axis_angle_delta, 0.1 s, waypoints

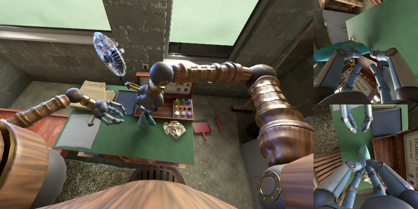R 431 90 1144, 7 28 -96, 57 -80 -19, 0, tips 0 -9 180, 10 0 181, 0 9 179, -14 3 180. L 430 258 1000, -11 -76 -64, -64 55 -54, 44, tips 0 32 179, 32 0 179, 0 -32 179, -32 0 179. Camera 103 6 1708, 53 4 -85, 7 -100 0

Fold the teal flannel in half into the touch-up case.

right position: 0.0 0.0 -0.1; rotation: 0.00 -0.66 0.75 0.2; thumb: 0.0 1.3 -0.7; index: -2.2 0.0 -1.3; middle: 0.0 -1.7 -1.0; ring: 1.9 -0.3 -1.1
left position: 0.0 0.1 -0.1; rotation: 0.95 -0.13 -0.29 0.4; gripper: 4.5; thumb: 0.0 0.0 0.0; index: 0.0 0.0 0.0; middle: 0.0 0.0 0.0; ring: 0.1 0.0 0.0
